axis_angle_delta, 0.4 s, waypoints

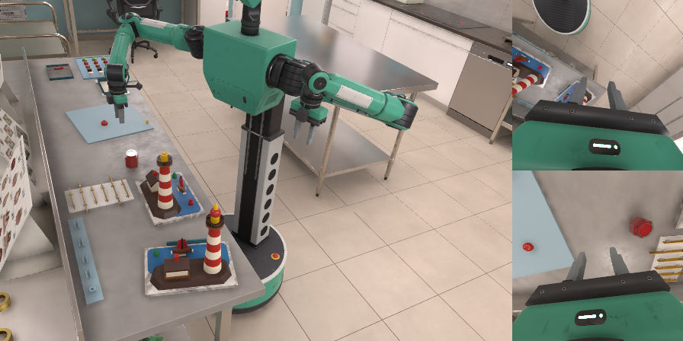R 395 -409 172, 1 0 -100, 33 94 1, 46. L 306 450 411, 0 -2 -100, 1 100 -2, 40. Base. Camera 1384 1017 1085, -68 -47 -56, -61 78 10

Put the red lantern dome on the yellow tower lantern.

right position: -4.4 -13.6 -4.3; rotation: 0.07 0.09 -0.99 2.7
left position: 0.0 0.0 0.0
